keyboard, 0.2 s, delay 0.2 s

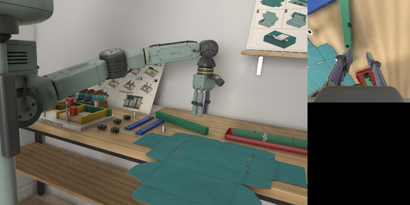R 208 244 994, 0 100 0, 74 0 67, 42. Base. Camera 1173, 1 22 98, 100 -6 0

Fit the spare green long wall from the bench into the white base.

> s1 B 1 27 0.0
